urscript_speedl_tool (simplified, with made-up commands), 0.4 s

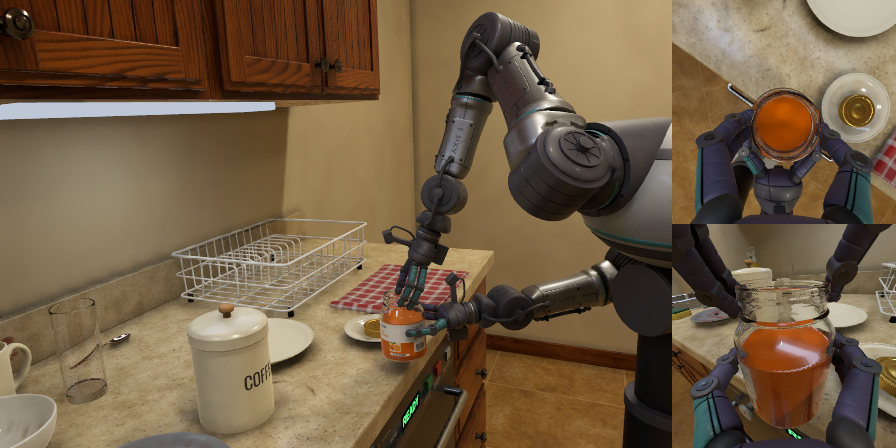R 93 329 763, -99 6 -9, -9 0 100, 68, tips 0 -39 96, 8 41 97, -8 40 97. L 90 283 764, -41 91 -3, -7 0 100, 48, tips 0 31 96, 8 -28 97, -8 -29 97. Camera 408, -1 21 98, 100 6 0

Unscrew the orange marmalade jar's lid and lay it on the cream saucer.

right: speedl(in_tool([0.013, 0.000, -0.106, 0.00, 0.00, 0.00]), a=5)
right: rq_move(0)
right: set_thumb([0.000, -0.028, 0.000])
right: set_index([0.000, 0.022, 0.000])
right: set_middle([0.000, 0.025, -0.001])
left: speedl(in_tool([0.094, -0.025, 0.050, 0.00, 0.00, 0.00]), a=5)
left: rq_move(155)
left: set_thumb([0.000, 0.000, 0.000])
left: set_index([0.000, 0.000, 0.000])
left: set_middle([0.000, 0.000, 0.000])
